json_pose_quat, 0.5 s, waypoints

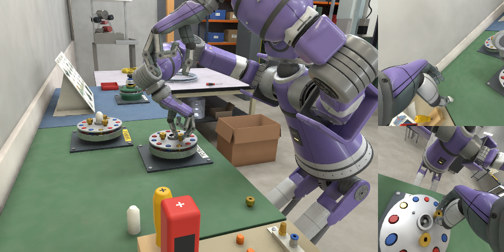R 465 -37 90, 0 0 -100, -94 35 0, 12, tips 15 32 124, 23 62 126, 6 56 124, -10 43 55. L 556 204 342, 0 0 -100, -98 19 0, 44, tips 15 -17 124, 24 -77 126, 6 -76 125, -10 -40 66. Base. Camera 702 799 436, -28 -90 -34, -96 29 2
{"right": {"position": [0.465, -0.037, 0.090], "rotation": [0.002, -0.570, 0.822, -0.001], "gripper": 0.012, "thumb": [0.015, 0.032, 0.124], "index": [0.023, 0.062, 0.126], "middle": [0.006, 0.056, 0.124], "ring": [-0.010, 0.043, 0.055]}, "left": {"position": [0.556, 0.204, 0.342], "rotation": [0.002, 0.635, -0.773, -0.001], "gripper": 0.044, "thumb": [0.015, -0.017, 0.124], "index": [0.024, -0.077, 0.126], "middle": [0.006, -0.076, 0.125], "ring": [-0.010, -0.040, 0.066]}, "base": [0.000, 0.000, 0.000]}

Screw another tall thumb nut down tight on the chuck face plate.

{"right": {"position": [0.463, -0.040, 0.090], "rotation": [-0.002, -0.060, 0.998, -0.003], "gripper": 0.000, "thumb": [0.021, 0.058, 0.114], "index": [0.021, 0.046, 0.120], "middle": [0.006, 0.050, 0.120], "ring": [-0.010, 0.042, 0.056]}, "left": {"position": [0.556, 0.203, 0.342], "rotation": [0.001, 0.635, -0.773, -0.002]}}
